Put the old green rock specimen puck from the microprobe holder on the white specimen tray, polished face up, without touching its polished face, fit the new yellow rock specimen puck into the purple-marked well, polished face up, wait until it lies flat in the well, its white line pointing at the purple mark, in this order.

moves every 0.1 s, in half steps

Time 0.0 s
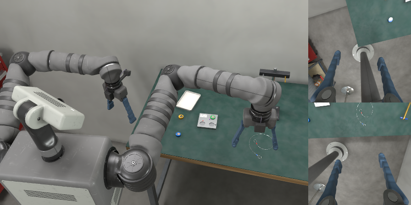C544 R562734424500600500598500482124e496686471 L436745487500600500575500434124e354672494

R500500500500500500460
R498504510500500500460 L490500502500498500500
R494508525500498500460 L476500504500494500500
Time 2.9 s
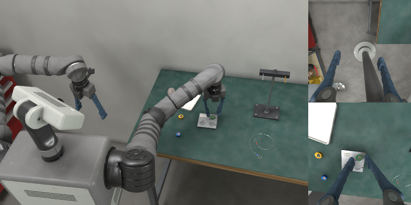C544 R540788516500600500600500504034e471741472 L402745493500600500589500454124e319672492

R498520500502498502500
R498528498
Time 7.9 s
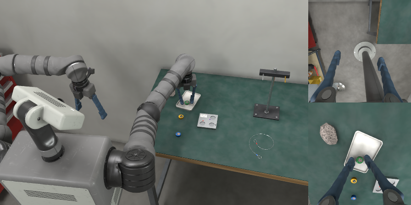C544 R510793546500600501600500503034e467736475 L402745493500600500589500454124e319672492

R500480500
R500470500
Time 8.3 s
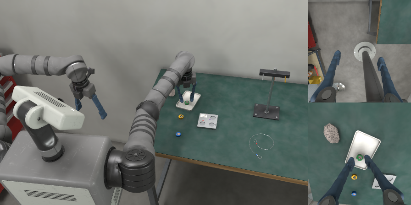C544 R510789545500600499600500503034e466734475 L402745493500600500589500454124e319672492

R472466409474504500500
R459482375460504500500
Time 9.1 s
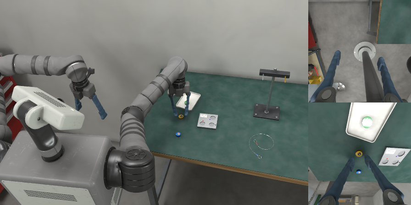C544 R501789520499596472600500499034e450738473 L402745493500600500589500454124e319672492

hold
R500502500500500500500
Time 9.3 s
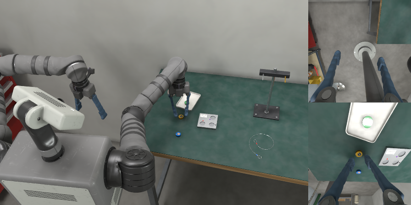C544 R501790520500596471600500500034e450738473 L402745493500600500589500454124e319672492

hold
hold
R500510500
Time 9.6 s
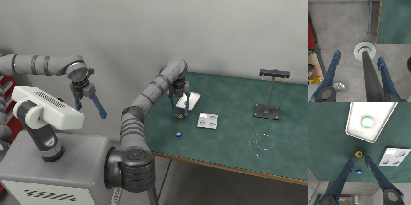C544 R501790520499596471600500500034e450738473 L402745493500600500589500454124e319672492

R500518500
R502524500
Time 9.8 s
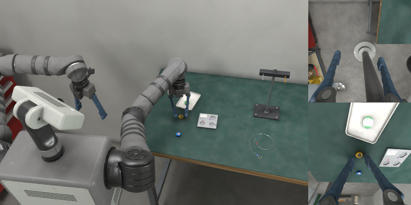C544 R501791520499596471600500500034e451739473 L402745493500600500589500454124e319672492

R502522500
R500518500
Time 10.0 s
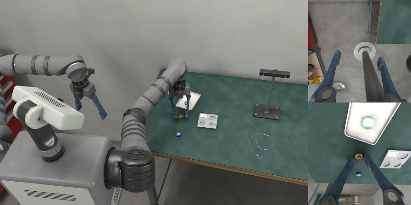C544 R501793520499596471600500499034e451740472 L402745493500600500589500454124e319672492

R500514500
R498510500
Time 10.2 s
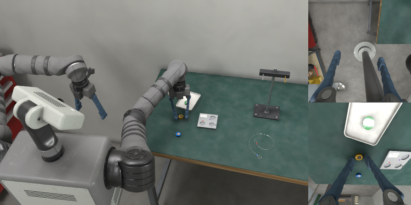C544 R501794520500596471600500500034e452741472 L402745493500600500589500454124e319672492

R500506500
hold
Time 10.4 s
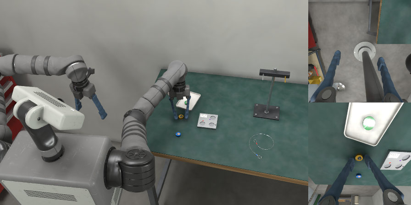C544 R501795520499596471600500500034e452742472 L402745493500600500589500454124e319672492

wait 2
R500500500500500498486
hold
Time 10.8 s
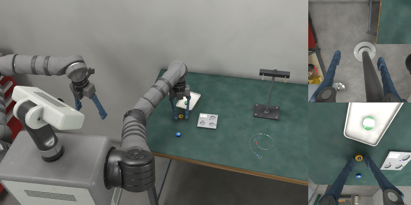C544 R501795520500596471600500500034e452742472 L402745493500600500589500454124e319672492

hold
hold
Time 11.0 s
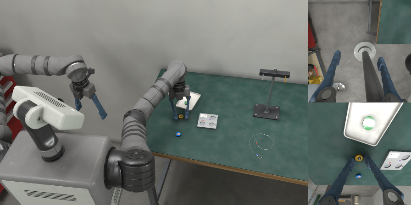C544 R501795520500596471600500500034e452742472 L402745493500600500589500454124e319672492

hold
hold
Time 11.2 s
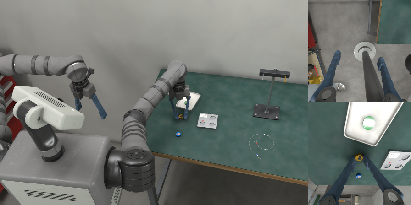C544 R501795520500596471600500500024e452742472 L402745493500600500589500454124e319672492

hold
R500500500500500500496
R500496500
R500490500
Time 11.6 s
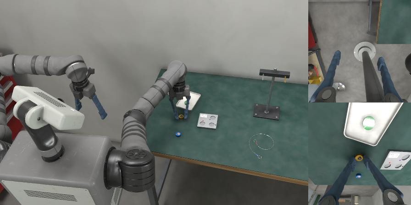C544 R501794520500596471600500500024e451742472 L402745493500600500589500454124e319672492

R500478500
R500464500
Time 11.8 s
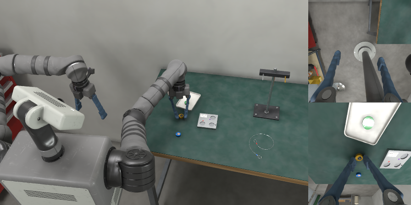C544 R501793520500596471600500500024e451741472 L402745493500600500589500454124e319672492

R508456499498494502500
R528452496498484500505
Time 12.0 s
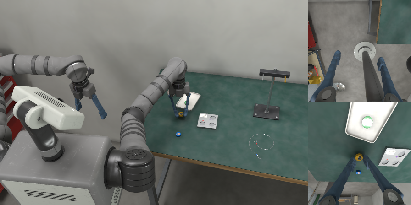C544 R501789520500596471600500501025e450739473 L402745493500600500589500454124e319672492

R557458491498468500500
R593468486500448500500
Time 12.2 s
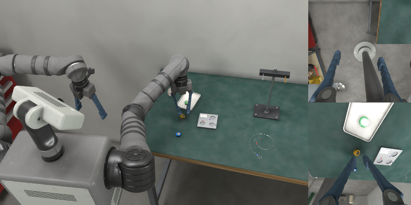C544 R506785519503596471599500510019e451736474 L402745493500600500589500454124e319672492

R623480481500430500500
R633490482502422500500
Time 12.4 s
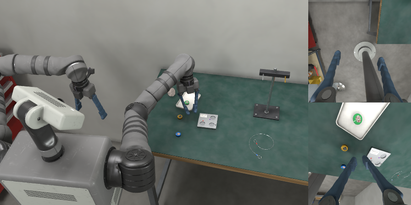C544 R516784517508596472595501530019e454735475 L402745493500600500589500454124e319672492

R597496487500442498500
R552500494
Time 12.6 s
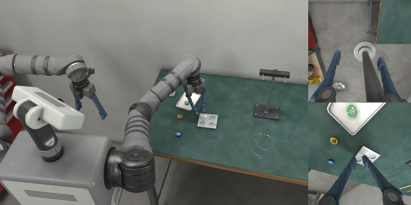C544 R525784516513596474589501546019e458735475 L402745493500600500589500454124e319672492

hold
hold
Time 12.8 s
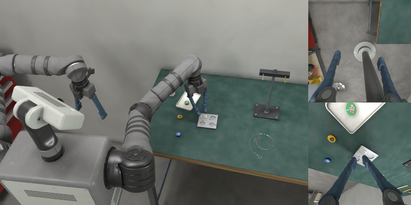C544 R526784516514596474588500548019e458735475 L402745493500600500589500454124e319672492

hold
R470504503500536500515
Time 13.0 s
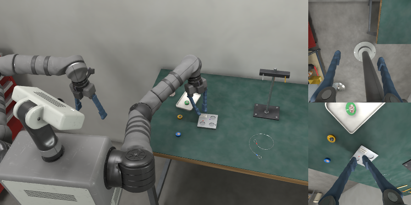C544 R526784516514596474588500548019e458736475 L402745493500600500589500454124e319672492

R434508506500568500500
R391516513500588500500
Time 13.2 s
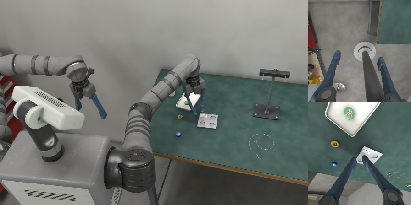C544 R520784516508596472596500528021e458735475 L402745493500600500589500454124e319672492

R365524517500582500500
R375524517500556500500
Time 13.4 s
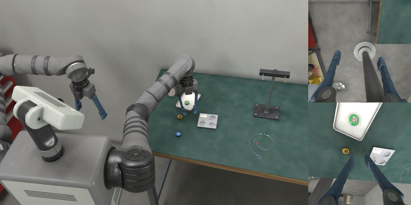C544 R509786518502596471600499505034e455736474 L402745493500600500589500454124e319672492

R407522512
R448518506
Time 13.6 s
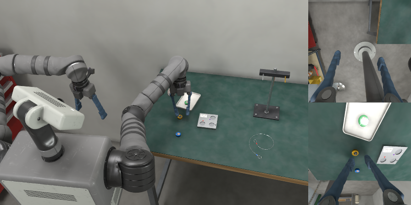C544 R501788519500596471600499498034e451737473 L402745493500600500589500454124e319672492

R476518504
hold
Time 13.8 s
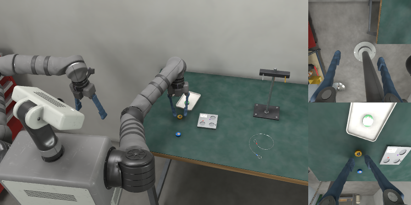C544 R499789519500596471600499497034e449738473 L402745493500600500589500454124e319672492

R498508500
hold
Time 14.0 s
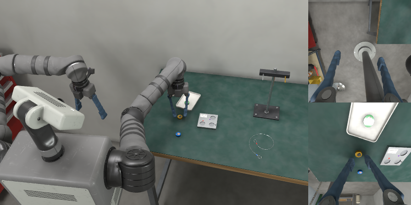C544 R499790519500596471600500498034e450739473 L402745493500600500589500454124e319672492

hold
R498508500
R498516500
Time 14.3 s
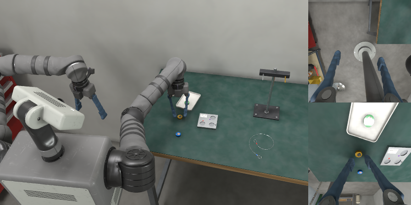C544 R499790519499596471600500498034e450739473 L402745493500600500589500454124e319672492

R498522500500502500500
R500522500
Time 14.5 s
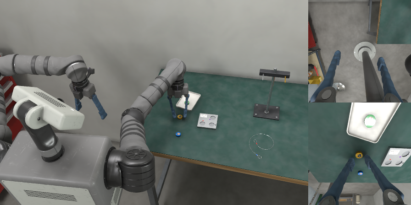C544 R499792519499596471600500497034e450740472 L402745493500600500589500454124e319672492

R500518500
R500514500
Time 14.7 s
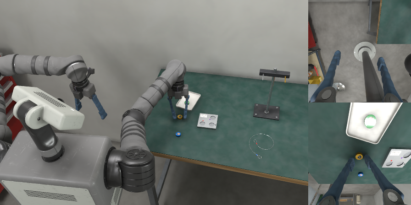C544 R499793519499596471600500497034e451741472 L402745493500600500589500454124e319672492

R500508500
hold
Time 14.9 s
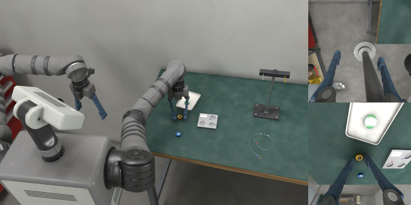C544 R499795519499596471600500497034e451742472 L402745493500600500589500454124e319672492

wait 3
R500502500500500500486
hold
